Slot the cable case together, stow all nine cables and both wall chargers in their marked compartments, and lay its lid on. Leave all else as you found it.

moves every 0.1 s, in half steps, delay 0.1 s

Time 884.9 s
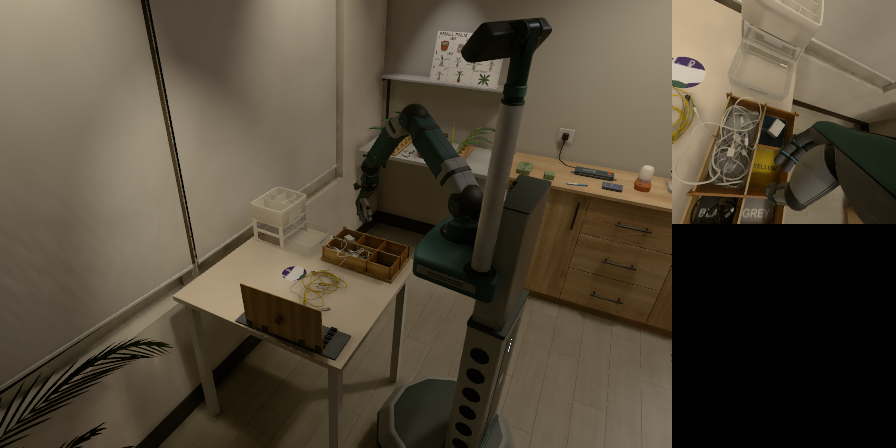C530 R534733673525586455458551575026t515526624i524567625m506567625e566609624

hold
hold
hold
hold
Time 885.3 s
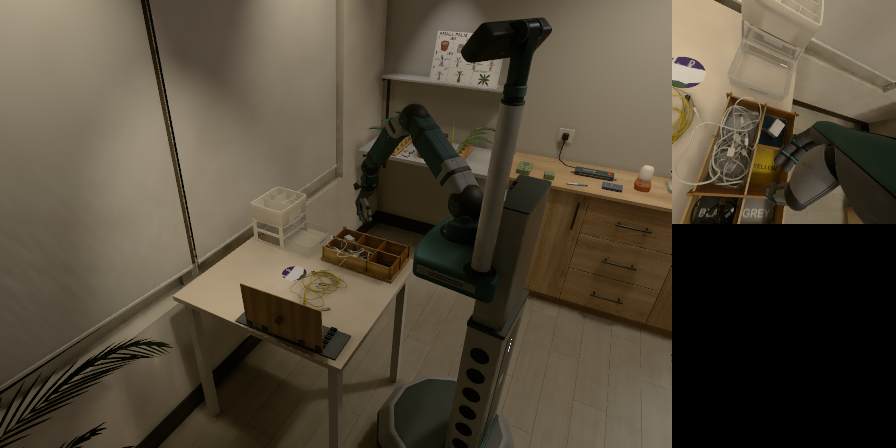C530 R534733673525586455458551575026t515526624i524567625m506567625e566609624

hold
R489504487494462494500t500501500
R481510473488422488500t500505499i499497500m500498500
R476514465485402486500t500502500i500498500m500497500
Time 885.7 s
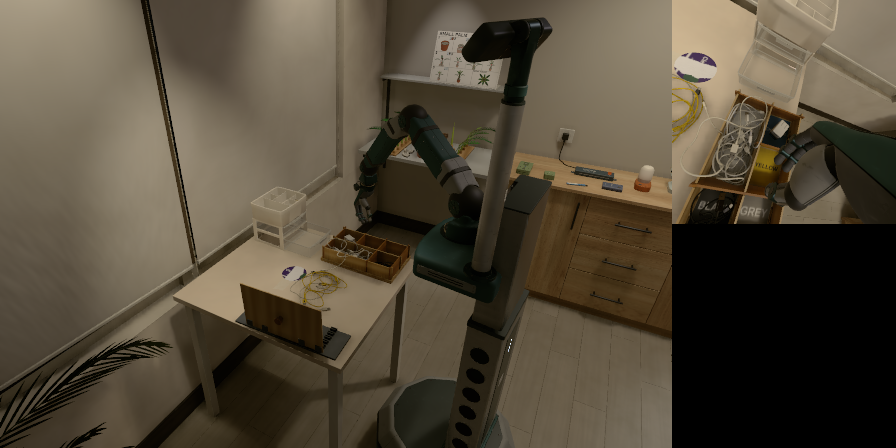C530 R533733671535584459447554565025t515527624i524567625m506567625e565609624

R479512465484402488500t501506499i500497499m500497499
R482512464483402490500t500499500i501500500m500501500
R483512465481402493500t500505499i500497499m500498499
R483512462480402495500t501509498i499495499m500495499
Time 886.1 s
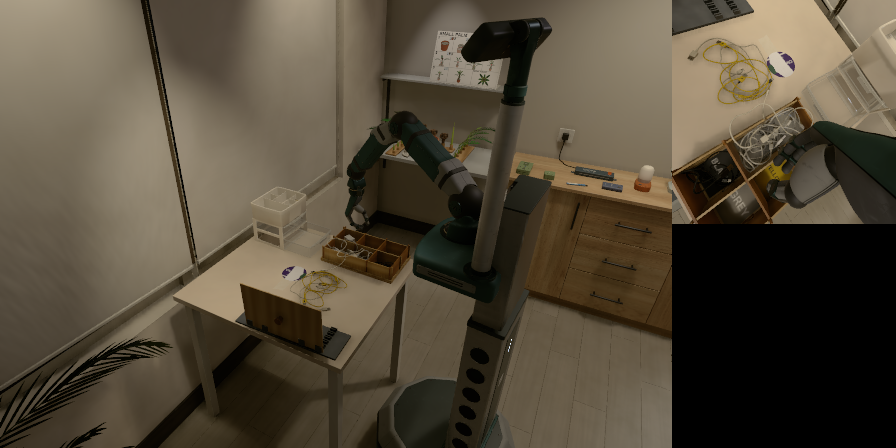C530 R530736665562577485424564510019t515531624i524564625m506565625e558614623

R484510463479402497500t501512497i499494499
R487510462476404498500t500494501i500503501m500502501
R489512463472404500500
R490510466471404502500
